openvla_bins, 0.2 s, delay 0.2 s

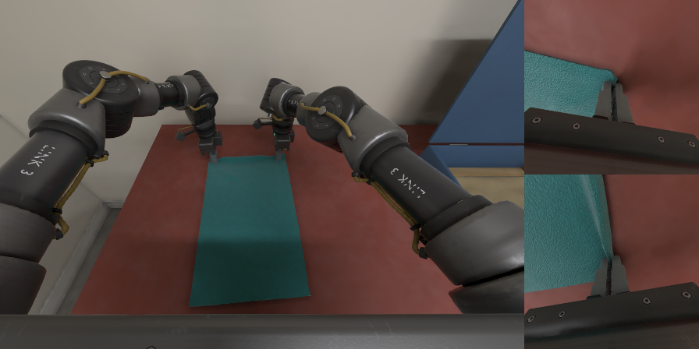R 63 -73 782, -3 65 76, -7 -76 65, 4. L -180 -59 771, 4 65 76, -7 -75 65, 4. Base. Head 0 52. Camera 578, 0 -62 -79

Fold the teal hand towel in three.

128 123 116 136 128 127 3 128 124 117 137 127 129 3 128 128 128 128 128
